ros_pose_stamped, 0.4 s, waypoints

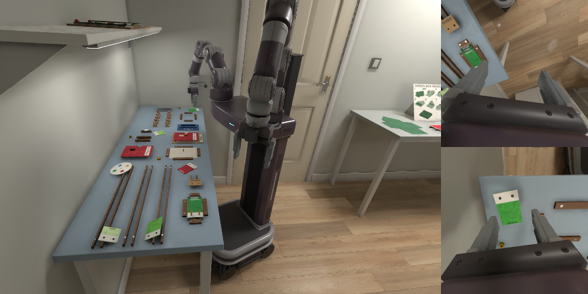R 0 -677 60, 0 1 -100, 22 97 1, 62. L 271 370 221, 1 0 -100, -55 84 0, 94. Base. Camera 678 831 586, -47 -75 -48, -86 50 6
right_pose: {position: {x: 0.0002, y: -0.6768, z: 0.0603}, orientation: {x: 0.113, y: 0.994, z: 0.007, w: 0.000}}
right_gripper: {position: 0.0625}
left_pose: {position: {x: 0.2709, y: 0.3705, z: 0.2207}, orientation: {x: -0.284, y: 0.959, z: 0.001, w: 0.003}}
left_gripper: {position: 0.0940}
base: {forward: 0.0000, left: 0.0000, turn_left: 0.000}

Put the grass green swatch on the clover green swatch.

right_pose: {position: {x: 0.0149, y: -0.6933, z: 0.0201}, orientation: {x: 0.113, y: 0.994, z: 0.003, w: -0.004}}
left_pose: {position: {x: 0.2710, y: 0.3709, z: 0.2205}, orientation: {x: -0.284, y: 0.959, z: 0.000, w: 0.004}}
